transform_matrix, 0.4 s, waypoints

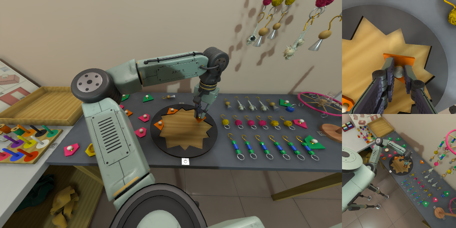R 581 -245 78, 0 0 -100, -79 -61 0, 16. Base. Head -13 45. Camera 235 -19 462, 69 -16 -70, -23 -97 0
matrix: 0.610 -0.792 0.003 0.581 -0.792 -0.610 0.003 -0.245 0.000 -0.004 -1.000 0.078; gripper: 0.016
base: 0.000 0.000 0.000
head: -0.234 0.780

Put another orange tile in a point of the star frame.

matrix: 0.665 -0.747 0.003 0.555 -0.747 -0.665 0.000 -0.279 0.002 -0.002 -1.000 0.051; gripper: 0.000
